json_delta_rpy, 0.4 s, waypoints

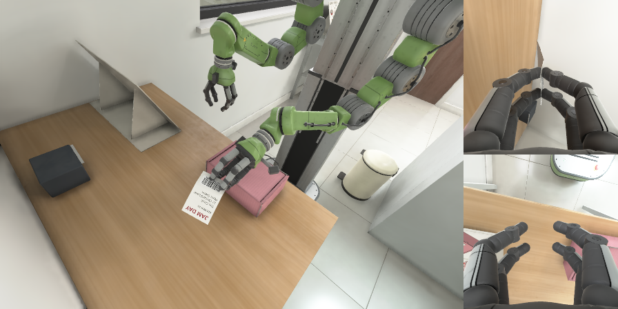R 430 -253 159, 0 0 -100, -22 98 0, 36, tips 18 -26 147, 18 26 147, -18 26 147, -18 -25 147. L 703 11 171, 93 -8 -37, 38 12 92, 0, tips 18 7 146, 18 -4 146, -18 -4 146, -18 7 146. Base. Camera 963 218 619, -57 -40 -72, -66 74 11

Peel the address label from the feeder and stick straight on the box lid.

{"right": {"position": {"x": -3.0, "y": 1.2, "z": 2.0}, "rotation": {"roll": 0.0, "pitch": -0.2, "yaw": 0.0}, "thumb": {"thumb_x": 0.0, "thumb_y": -0.4, "thumb_z": 0.0}, "index": {"index_x": 0.0, "index_y": -0.4, "index_z": 0.4}, "middle": {"middle_x": 0.0, "middle_y": -0.1, "middle_z": 0.2}, "ring": {"ring_x": 0.0, "ring_y": -0.3, "ring_z": 0.1}}, "left": {"position": {"x": -3.2, "y": 1.2, "z": 2.2}, "rotation": {"roll": -0.1, "pitch": -0.2, "yaw": 0.0}, "thumb": {"thumb_x": 0.0, "thumb_y": -10.6, "thumb_z": -4.7}, "index": {"index_x": 0.0, "index_y": 20.8, "index_z": -12.7}, "middle": {"middle_x": 0.0, "middle_y": 19.9, "middle_z": -11.4}, "ring": {"ring_x": 0.0, "ring_y": -18.0, "ring_z": -9.5}}, "base": {"forward": -0.1, "left": 0.3, "turn_left": 0.0}}
